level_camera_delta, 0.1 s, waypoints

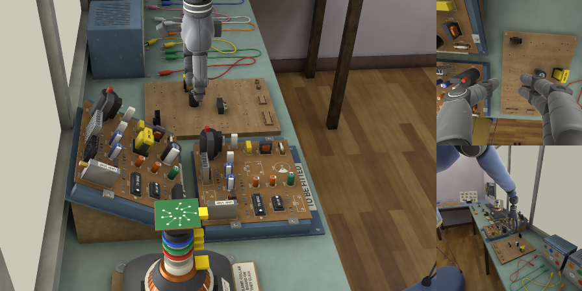R -29 694 1056, 0 100 -1, -12 1 99, 39, tips 0 -31 177, 15 30 178, -15 30 178. Base. Camera 1591, 2 64 77, 100 -3 0

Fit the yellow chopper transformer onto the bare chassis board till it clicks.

R488502588501500500499t500501500i500500500m500500500 B500500500
